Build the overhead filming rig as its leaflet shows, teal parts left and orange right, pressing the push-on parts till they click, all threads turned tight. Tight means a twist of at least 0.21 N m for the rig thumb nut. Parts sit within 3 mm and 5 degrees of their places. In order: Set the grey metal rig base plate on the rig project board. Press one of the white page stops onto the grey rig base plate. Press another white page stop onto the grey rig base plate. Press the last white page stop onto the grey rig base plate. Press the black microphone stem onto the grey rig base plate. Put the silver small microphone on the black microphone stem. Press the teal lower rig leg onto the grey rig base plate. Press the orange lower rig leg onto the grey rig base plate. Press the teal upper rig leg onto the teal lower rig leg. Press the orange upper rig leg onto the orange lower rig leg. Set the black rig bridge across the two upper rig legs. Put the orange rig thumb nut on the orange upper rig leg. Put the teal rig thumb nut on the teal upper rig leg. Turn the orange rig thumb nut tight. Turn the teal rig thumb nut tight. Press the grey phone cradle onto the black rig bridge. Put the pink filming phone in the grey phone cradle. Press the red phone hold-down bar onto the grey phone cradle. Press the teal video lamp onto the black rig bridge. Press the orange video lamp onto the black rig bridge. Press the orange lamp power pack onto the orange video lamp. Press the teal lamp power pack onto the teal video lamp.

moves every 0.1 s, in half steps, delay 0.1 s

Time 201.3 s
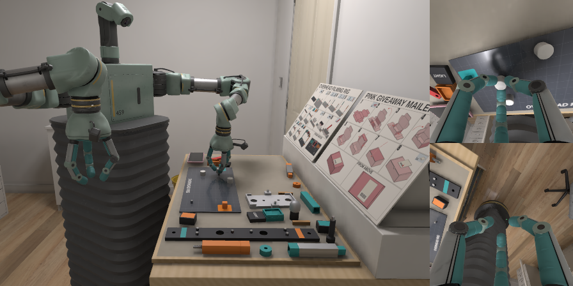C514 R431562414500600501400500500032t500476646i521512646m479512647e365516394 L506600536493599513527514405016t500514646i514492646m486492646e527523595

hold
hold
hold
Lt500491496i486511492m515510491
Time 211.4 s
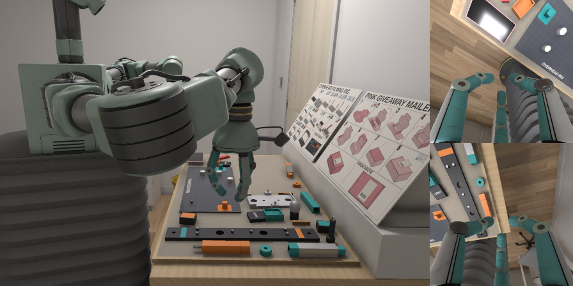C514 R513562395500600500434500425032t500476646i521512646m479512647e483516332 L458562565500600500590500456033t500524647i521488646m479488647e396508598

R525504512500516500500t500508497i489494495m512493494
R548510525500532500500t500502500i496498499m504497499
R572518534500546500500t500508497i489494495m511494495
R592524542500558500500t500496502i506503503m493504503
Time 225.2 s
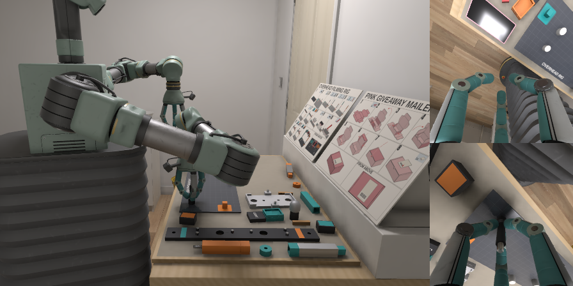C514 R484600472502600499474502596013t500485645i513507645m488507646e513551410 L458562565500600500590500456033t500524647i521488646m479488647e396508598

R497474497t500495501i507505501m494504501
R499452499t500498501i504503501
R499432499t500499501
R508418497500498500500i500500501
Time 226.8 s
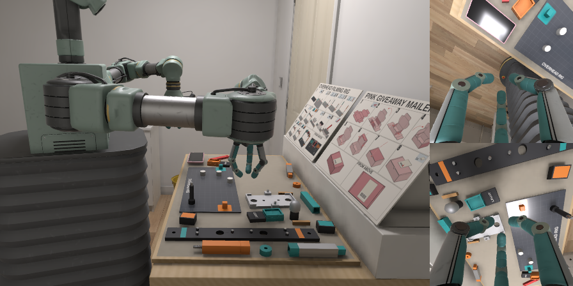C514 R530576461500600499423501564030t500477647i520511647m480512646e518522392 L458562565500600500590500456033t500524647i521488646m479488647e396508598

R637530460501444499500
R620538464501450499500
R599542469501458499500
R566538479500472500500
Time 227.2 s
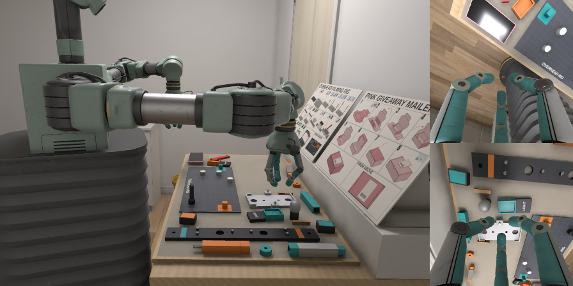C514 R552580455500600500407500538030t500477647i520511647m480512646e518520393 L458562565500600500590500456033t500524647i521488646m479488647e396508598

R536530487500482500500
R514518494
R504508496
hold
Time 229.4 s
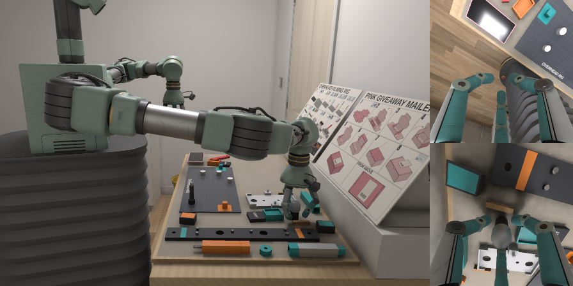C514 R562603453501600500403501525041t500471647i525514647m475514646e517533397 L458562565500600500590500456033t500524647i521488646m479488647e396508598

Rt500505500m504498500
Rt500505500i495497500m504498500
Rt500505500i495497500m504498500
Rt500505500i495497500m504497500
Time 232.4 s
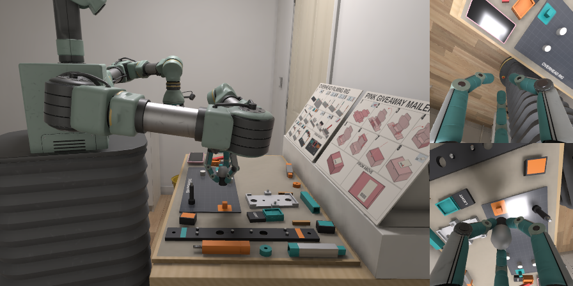C514 R506581467502600500432501573020t500482646i515509646m484510646e518530397 L458562565500600500590500456033t500524647i521488646m479488647e396508598

R382474525500534500500
R403488519500528500500
R435500511501520501500
R462508506t500508496i488493494m510494495
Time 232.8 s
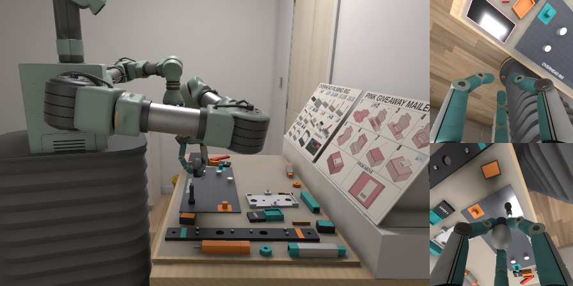C514 R487578471502600500446501584020t500482646i515509646m484510646e517533409 L458562565500600500590500456033t500524647i521488646m479488647e396508598

hold
hold
hold
hold
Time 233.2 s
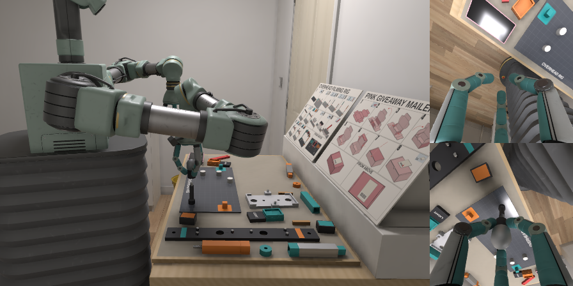C514 R484579472501600500449500586021t500482646i516509646m484509646e517535412 L458562565500600500590500456033t500524647i521488646m479488647e396508598

R499498499
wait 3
R499504499499500501500
R499510499
R499516499
R499516499
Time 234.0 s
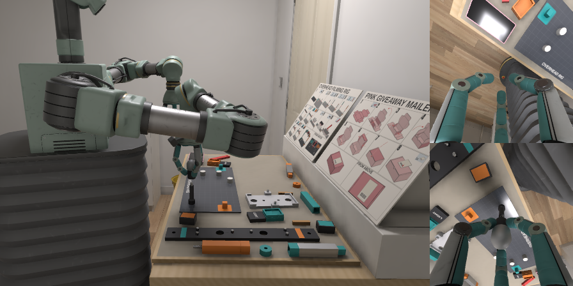C514 R484580472501600500449500586021t500482646i516509646m484509646e517536412 L458562565500600500590500456033t500524647i521488646m479488647e396508598

R499516499
R497514497
R498514496
R498512496
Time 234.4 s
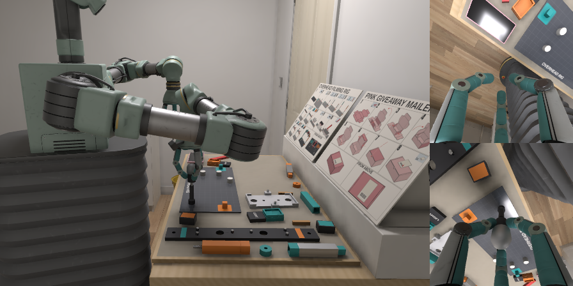C514 R484583472501600500449501586021t500482646i516509646m484509646e516538412 L458562565500600500590500456033t500524647i521488646m479488647e396508598

hold
R499502499
hold
hold
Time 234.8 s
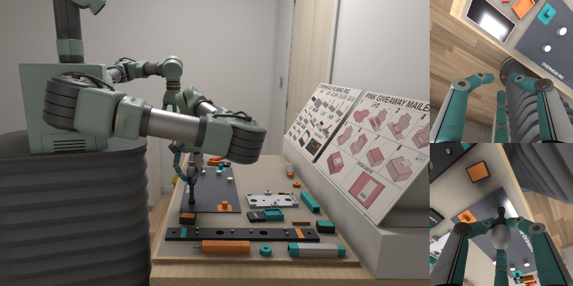C514 R484585472501600500449501586021t500482646i516509646m484509646e516539412 L458562565500600500590500456033t500524647i521488646m479488647e396508598

hold
R498504496t500512495i485492492m513492493
R498512496t500519491i477487486m522487487
R498518496t500523487i472484480m527484481
R499520499
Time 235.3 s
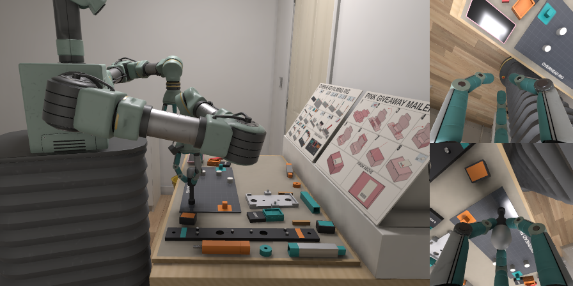C514 R484586472501600500449500586019t500483646i515509646m484509646e516540412 L458562565500600500590500456033t500524647i521488646m479488647e396508598

R497524497t500525485i469482476m530482477
R499530499t500528483i466480473m533480473
R500536497t500530480i463479468m536480470
R500540497
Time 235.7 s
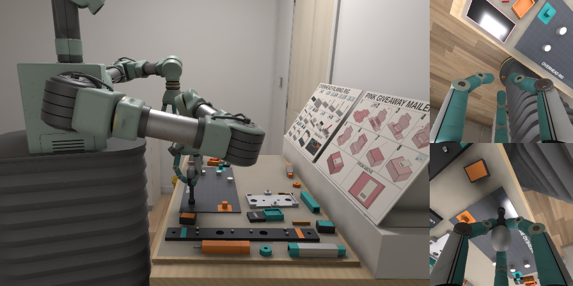C514 R484587472501600500449500586018t500483645i514508645m484509645e516540411 L458562565500600500590500456033t500524647i521488646m479488647e396508598

R500540497m535480471
R499538499t500530481i464479469
R500528497
R500518497
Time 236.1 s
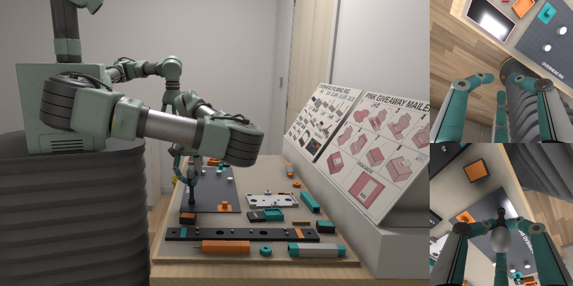C514 R484587472501600500449500586018t500483644i514508644m484509644e516541411 L458562565500600500590500456033t500524647i521488646m479488647e397508598

R500510497
R500502497
R497500497
hold
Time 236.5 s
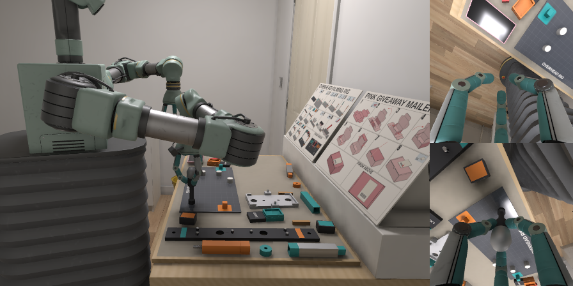C514 R484587472501600500449501586018t500483645i515508645m485509644e516540411 L458562565500600500590500456033t500524647i521488646m479488647e397508598

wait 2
Rt500517492i479488487m520489488
R500500497t500500499i499500500m501500500
R500498497t500499500i501501500m499501500
Rt500498500i502501500m498501500
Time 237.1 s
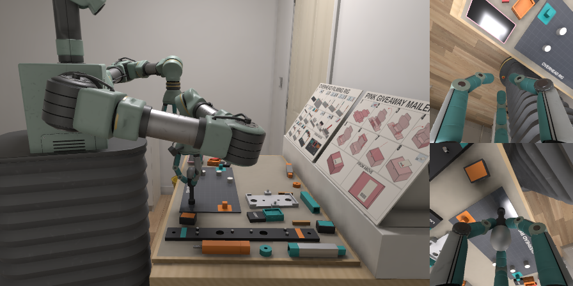C514 R484587472501600500449500586021t500481645i516508645m483509645e516540412 L458562565500600500590500456033t500524647i521488646m479488647e396508598

Rt500497500i502501500m498501500
R498498496t500493500i507504500m494503500
R497490497t500492501i508505501m494504501
R497478497
R497458497i503503501m497502501
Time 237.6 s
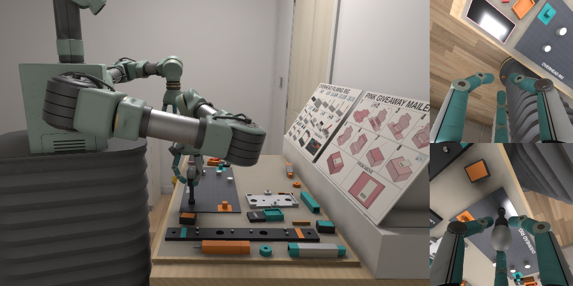C514 R484586472501600500449501586034t500474645i522512646m478512645e516540411 L458562565500600500590500456033t500524647i521488646m479488647e396508598

R499440499m498501501
R499426499
R497426497
R498436496
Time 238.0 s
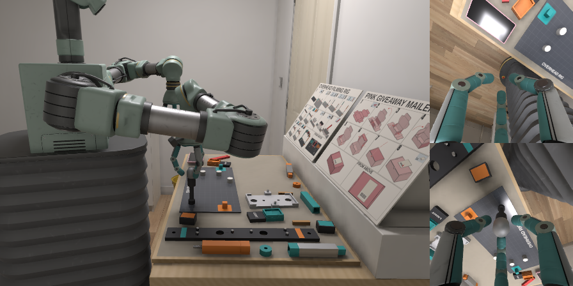C514 R484578472501600500449501586041t500471646i525514647m475514646e517534413 L458562565500600500590500456033t500524647i521488646m479488647e396508598

R498454496
R500472497
hold
hold
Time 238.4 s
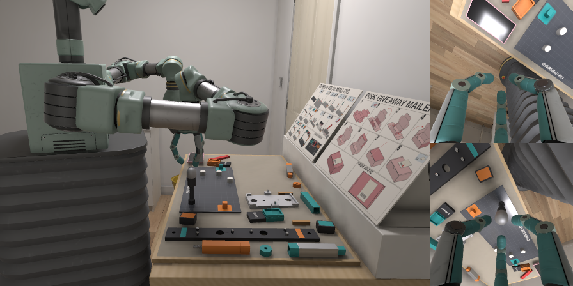C514 R484570472501600500449501586041t500471646i525515647m475514646e518528414 L458562565500600500590500456033t500524647i521488646m479488647e396508598

hold
R497498497
hold
B500500505
B500500518
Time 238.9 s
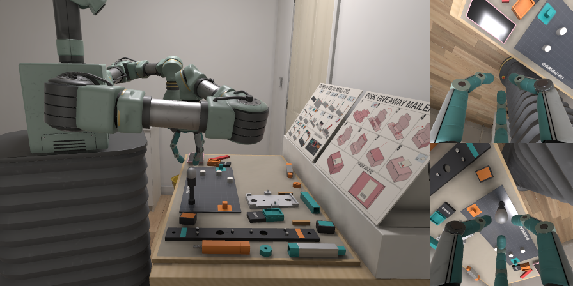C514 R484569472501600500449501586041t500471646i525515647m475514646e518528414 L458562565500600500590500456033t500524647i521488646m479488647e396508598

B500499536
B500499551
B500499560
B500499560
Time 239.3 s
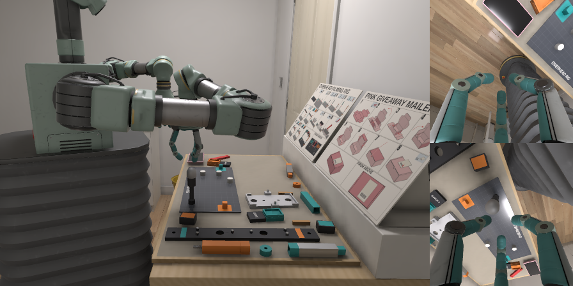C514 R481570482501600500439500580041t500471646i525515647m475514646e521528425 L445562571500600500594500467033t500524647i521488646m479488647e382508597

B500499553
B500499540
B500499522
R501498496500500500500
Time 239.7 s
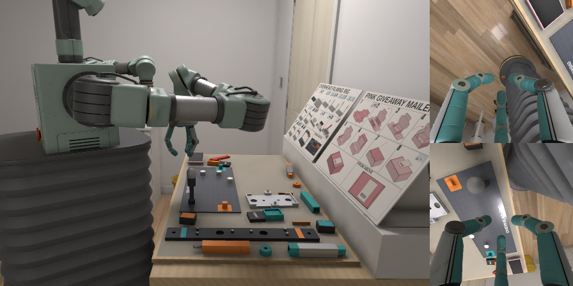C514 R476569493501600500429501570041t500471646i525515647m475514646e524528444 L427562576501600500598500481033t500524647i521488646m479488647e360508592

R501498496
hold
hold
hold
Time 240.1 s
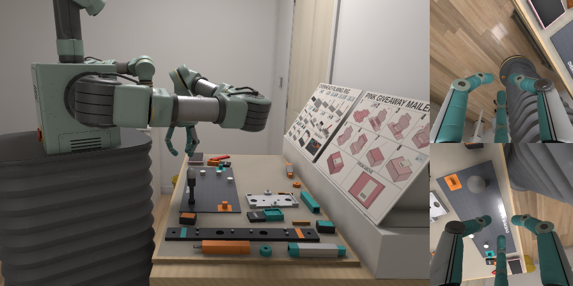C514 R476570492501600500428501570041t500471646i525515647m475514646e524528445 L427562575500600500598500481033t500524647i521488646m479488647e359508591

hold
hold
hold
R512498487500502500500t500498500i502501500m498501500
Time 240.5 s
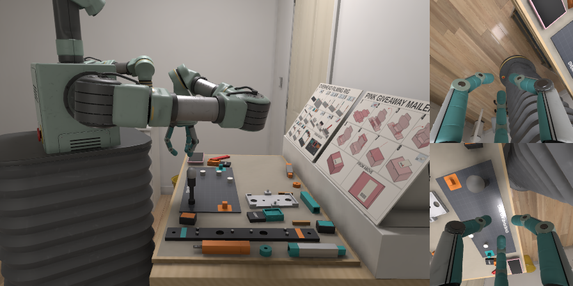C514 R476569493501600500428501570041t500471646i525515647m475514646e524528445 L427562576500600500598500481033t500524647i521488646m479488647e359508591

R526498475500506503500
R552498455499512504500
R577498435500518506500
R597498418499522507500
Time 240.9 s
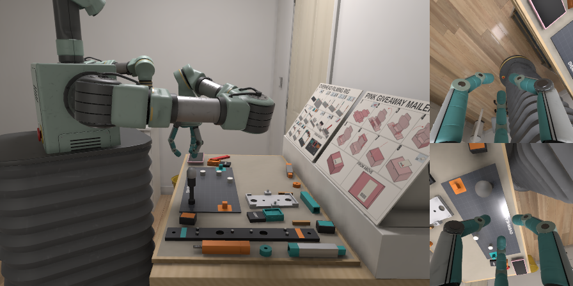C514 R481569489499600499431500573045t500470646i526516647m473515646e526528440 L427562576500600500598500481033t500524647i521488646m479488647e359508591

R608498406500524508500
R614498403500524508500
R615498402499524510500
R615498405498526509500
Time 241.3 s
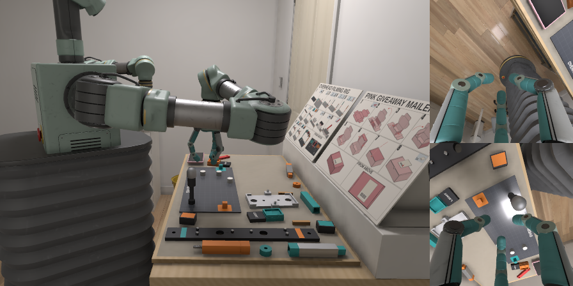C514 R499570474494600500442497581045t500469646i527516647m473515646e530529416 L427562575500600500598500481033t500524647i521488646m479488647e359508591

R614498403498526509500
R614498403498526509500
R614498403498524509500
R616498403496524507500
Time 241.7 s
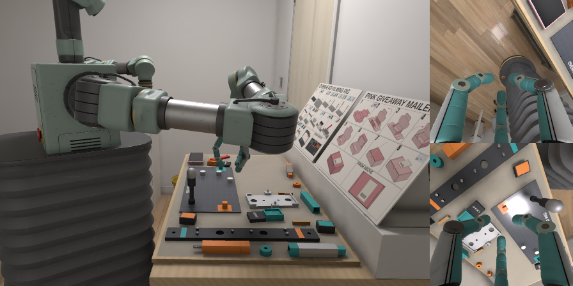C514 R518570459489599500454495589045t500469646i527516647m473515646e528527392 L427562575500600500598500481033t500524647i521488646m479488647e358508591

R616498403496526507500
R614502403496526507500
R612506405496526507500
R610520408496524507500
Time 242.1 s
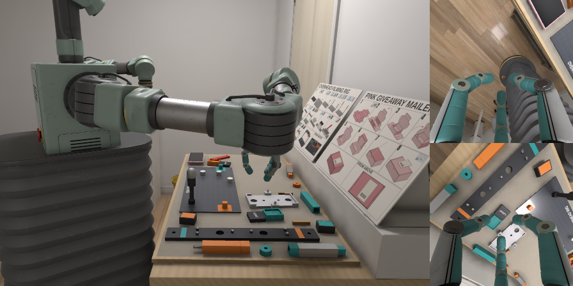C514 R537570443483599500468495595045t500469646i527516647m473515646e524524378 L427562575500600500598500481033t500524647i521488646m479488647e358508591

R607534411493524507500
R604550414493524507500
R601560414493526507500
R600566415493526507500
